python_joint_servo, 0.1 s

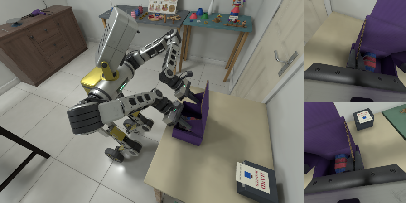R joints 140 24 -127 118 -115 61 105, 515 -92 939, 82 -3 -58, -4 -100 -1, 2. L joints 122 28 -107 116 -121 78 98, 513 76 939, 81 4 -58, 6 -100 1, 2. Torso joints 220. Base. Camera 514 -449 1502, -29 58 -76, 92 40 -5
right.servo_j([2.437, 0.416, -2.212, 2.062, -2.007, 1.058, 1.828])
right.gripper.move(0.002)
left.servo_j([2.129, 0.487, -1.863, 2.029, -2.106, 1.368, 1.709])
left.gripper.move(0.002)
torso.move(0.220)
base.move(0.000, 0.000, 0.000)

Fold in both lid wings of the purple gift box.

right.servo_j([2.384, 0.393, -2.251, 2.188, -2.318, 1.184, 2.094])
right.gripper.move(0.005)
left.servo_j([2.092, 0.468, -1.940, 2.159, -2.381, 1.448, 1.915])
left.gripper.move(0.004)
